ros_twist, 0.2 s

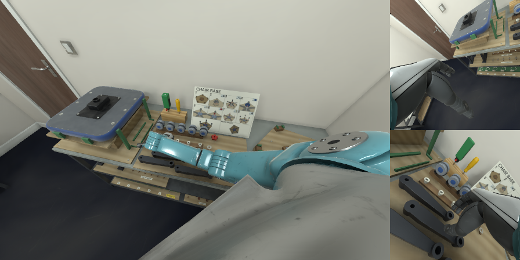R 525 -154 108, -1 0 -100, 69 -72 0, 43, tips 15 18 124, 21 76 125, 5 76 126. L 366 422 349, 0 0 -100, -100 0 0, 96, tips 15 12 123, 21 -106 124, 4 -106 125. Base. Head -34 48. Camera 96 -44 719, 55 -37 -74, -56 -83 0

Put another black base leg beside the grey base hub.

right_twist: {linear: {x: 0.011, y: 0.091, z: -0.035}, angular: {x: 0.01, y: 0.00, z: 0.06}}
right_gripper: {position: 0.043}
right_thumb: {thumb_x: 0.000, thumb_y: 0.000, thumb_z: 0.000}
right_index: {index_x: 0.000, index_y: 0.000, index_z: 0.000}
right_middle: {middle_x: 0.000, middle_y: 0.000, middle_z: 0.000}
left_twist: {linear: {x: 0.000, y: 0.000, z: 0.000}, angular: {x: 0.00, y: 0.00, z: 0.00}}
left_gripper: {position: 0.096}
left_thumb: {thumb_x: 0.000, thumb_y: 0.000, thumb_z: 0.000}
left_index: {index_x: 0.000, index_y: 0.000, index_z: 0.000}
left_middle: {middle_x: 0.000, middle_y: 0.000, middle_z: 0.000}
cmd_vel: {linear: {x: 0.000, y: 0.000}, angular: {z: 0.00}}
head: {pan: 0.00, tilt: 0.00}
